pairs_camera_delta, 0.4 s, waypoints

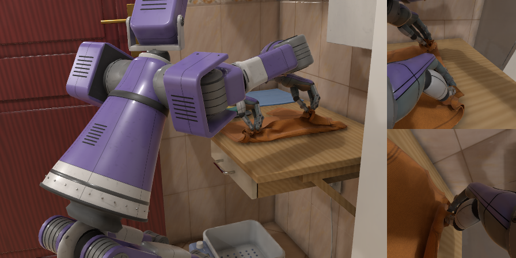R 404 -70 1403, 22 95 -21, 97 -21 8, 0, tips 17 44 122, 22 59 125, 5 58 125, -12 53 122. L 198 -7 1315, 21 94 -27, -97 16 -19, 0, tips 13 -44 122, 19 -57 126, 4 -57 125, -12 -51 122. Base. Camera 1268, -5 -94 -33

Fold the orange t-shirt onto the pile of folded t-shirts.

R: position x=-2 y=+22 z=+24 rotation rx=-4.5 ry=+0.3 rz=-1.5 thumb thumb_x=+3 thumb_y=+26 thumb_z=-13 index index_x=-2 index_y=-19 index_z=-8 middle middle_x=+0 middle_y=-10 middle_z=-5 ring ring_x=+0 ring_y=+0 ring_z=+0 | L: position x=-2 y=+10 z=+11 rotation rx=-5.6 ry=+0.8 rz=-1.5 thumb thumb_x=+7 thumb_y=-27 thumb_z=-14 index index_x=+1 index_y=+20 index_z=-9 middle middle_x=+1 middle_y=+10 middle_z=-5 ring ring_x=+0 ring_y=+0 ring_z=+0 | base forward=+0 left=+0 turn_left=+0.0
